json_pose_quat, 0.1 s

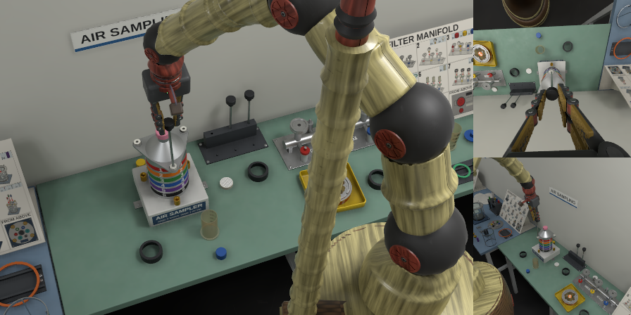R 480 455 395, 16 6 -98, -33 94 0, 26. Base. Camera -508 321 1500, 62 -1 -78, -2 -100 1
{"arm": {"position": [0.480, 0.455, 0.395], "rotation": [0.087, -0.169, 0.982, 0.016], "gripper": 0.026}, "base": [0.000, 0.000, 0.000]}

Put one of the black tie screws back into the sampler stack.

{"arm": {"position": [0.480, 0.455, 0.382], "gripper": 0.018}}
